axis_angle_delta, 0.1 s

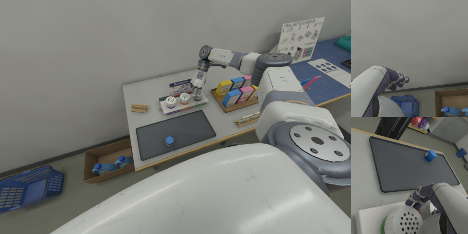R 522 -387 70, 1 1 -100, -62 78 0, 67, tips 15 5 124, 24 87 125, 6 88 125, -10 40 63, -22 40 57. L 421 305 451, 0 0 -100, -93 -36 0, 96, tips 15 12 123, 21 -106 124, 4 -106 125, -13 -107 122, -28 -104 102. Base. Head -26 57. Camera 113 -31 607, 49 -24 -84, -44 -90 0

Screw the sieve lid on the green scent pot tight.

right position: -0.1 0.0 0.0; rotation: -0.01 0.01 1.00 26.5; gripper: 6.7; thumb: 0.0 0.0 0.0; index: 0.0 0.1 0.0; middle: 0.0 0.0 0.0; ring: 0.0 0.0 0.2; little: 0.0 0.0 0.1
left position: 0.0 0.0 0.0; rotation: -0.95 -0.30 0.01 0.1
base: 0.0 0.0 0.0
